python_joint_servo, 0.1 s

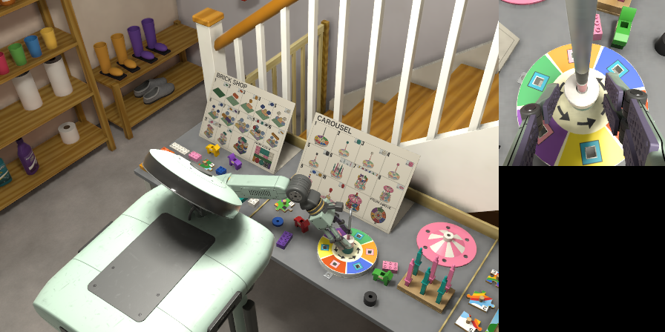R joints -59 85 76 135 85 64 -2, 598 -195 86, 17 -62 -77, -97 -26 -1, 52. Torso joints 572. Base. Camera -459 -635 1448, 59 45 -67, 56 -82 -6
arm.servo_j([-1.023, 1.476, 1.322, 2.364, 1.490, 1.115, -0.035])
arm.gripper.move(0.052)
torso.move(0.572)
base.move(0.000, 0.000, 0.000)

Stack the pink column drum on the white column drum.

arm.servo_j([-1.048, 1.484, 1.285, 2.368, 1.445, 1.134, -0.018])
